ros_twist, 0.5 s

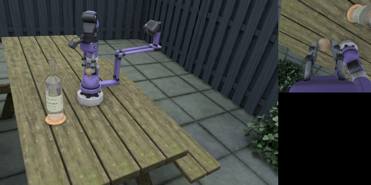R 238 -86 325, 13 -3 -99, -82 -56 -9, 30. Camera 1058 -337 733, -73 46 -51, 46 88 14

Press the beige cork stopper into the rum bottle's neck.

twist: {linear: {x: -0.165, y: -0.135, z: 0.082}, angular: {x: -0.20, y: -0.03, z: -0.08}}
gripper: {position: 0.020}
